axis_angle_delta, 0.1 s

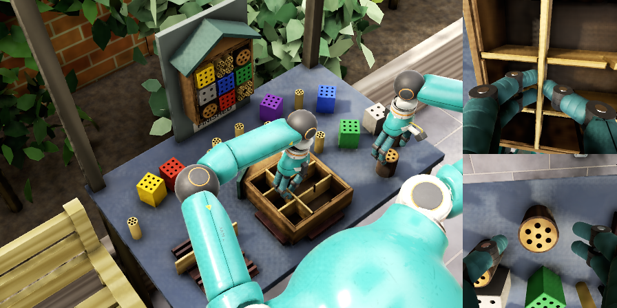R 306 -422 98, -1 0 -100, 1 100 0, 71, tips 0 -45 146, 12 43 147, -12 43 147. L 397 -133 69, 1 13 -99, -1 -99 -13, 0, tips 0 10 144, 12 -7 146, -12 -7 146. Base. Camera -215 451 1222, 54 -36 -76, -61 -79 -5

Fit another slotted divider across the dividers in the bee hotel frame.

right position: 0.0 0.0 0.0; gripper: 7.1; thumb: 0.0 0.0 -0.1; index: 0.0 0.0 0.0; middle: 0.0 0.0 0.0
left position: 0.0 0.0 -0.3; gripper: 0.0; thumb: 0.0 -0.8 -0.3; index: 0.0 0.7 -0.3; middle: 0.0 0.6 -0.3
